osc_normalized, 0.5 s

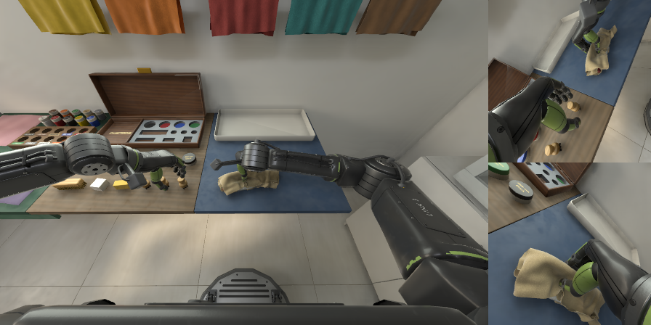R 479 9 828, 0 0 -100, 98 20 0, 14, tips 15 19 124, 23 49 125, 3 47 125, -12 51 121, -28 49 109. L 393 225 904, 0 1 -100, -82 58 0, 45, tips 15 -17 125, 21 -77 125, 4 -77 126, -13 -78 122, -27 -80 109. Base. Head 0 49. Camera 99 2 1325, 66 0 -75, 0 -100 0

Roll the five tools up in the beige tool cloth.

[0.000, 0.000, 0.000, 0.000, 0.000, 0.000, 1.00, 0.000, 0.000, 0.000, 0.000, 0.000, 0.000, 0.000, 0.000, 0.000, 0.000, -0.008, 0.000, 0.000, 0.000, 0.000, 0.000, 0.000, 0.000, 0.000, 0.000, 0.000, 0.06, 0.000, 0.000, 0.000, 0.000, 0.000, 0.000, 0.000, 0.000, 0.000, 0.000, 0.000, 0.000, 0.000, 0.000, 0.000, 0.000, 0.000, 0.000, 0.000, 0.000]
